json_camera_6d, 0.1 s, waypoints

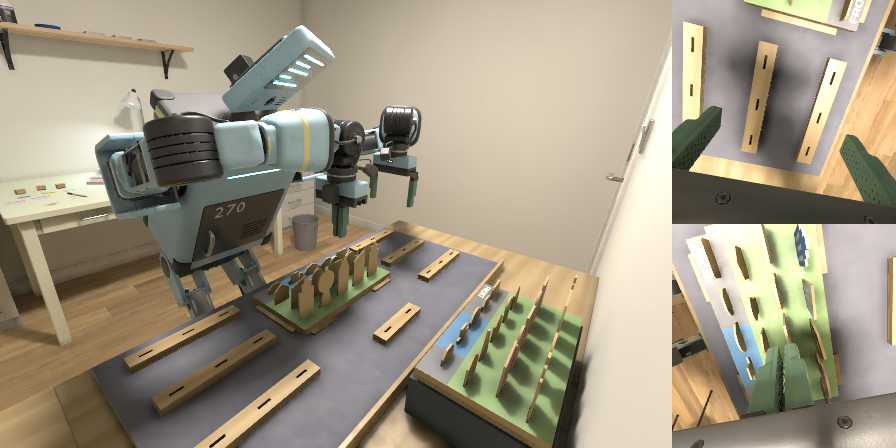R 9 16 742, -2 93 36, 76 25 -60, 4. L 155 -73 916, -3 93 35, -76 -25 60, 110. Base. Camera 444, 3 -93 -36
{"right": {"position": [0.009, 0.016, 0.742], "rotation": [0.652, -0.258, 0.713, 0.758, 0.251, -0.603], "gripper": 0.004}, "left": {"position": [0.155, -0.073, 0.916], "rotation": [-0.652, 0.249, -0.716, -0.757, -0.254, 0.601], "gripper": 0.110}, "base": [0.000, 0.000, 0.000]}

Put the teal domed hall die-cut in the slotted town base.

{"right": {"position": [-0.043, 0.019, 0.685], "rotation": [0.649, -0.262, 0.714, 0.760, 0.253, -0.598], "gripper": 0.017}, "left": {"position": [0.155, -0.073, 0.916], "rotation": [-0.655, 0.251, -0.712, -0.755, -0.253, 0.605], "gripper": 0.110}, "base": [0.000, 0.000, 0.000]}
